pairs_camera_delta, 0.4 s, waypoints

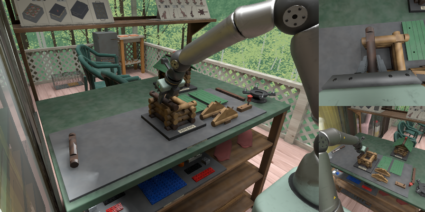R 18 -29 887, -26 58 77, 83 -27 49, 26. Camera 504, 0 -90 -44

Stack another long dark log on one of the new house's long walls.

position x=+0 y=+8 z=+3 rotation rx=+0.0 ry=-0.1 rz=+0.0 grip=-10
